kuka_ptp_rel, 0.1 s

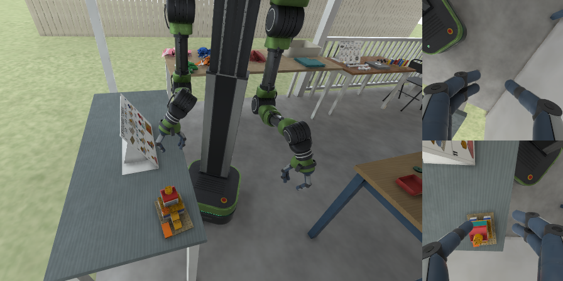R joints -22 -2 118 -37 -100 -119, 444 -141 254, -2 3 -100, -63 78 3, 60, tips 0 -39 145, 12 38 146, -12 38 147. L joints 20 -2 112 -22 -76 -146, 460 402 220, 0 0 -100, 57 82 0, 38, tips 0 28 146, 12 -27 146, -12 -27 147. Torso joints 736. Base. Camera 1071 140 879, -75 -13 -65, -23 97 8

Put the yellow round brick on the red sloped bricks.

END
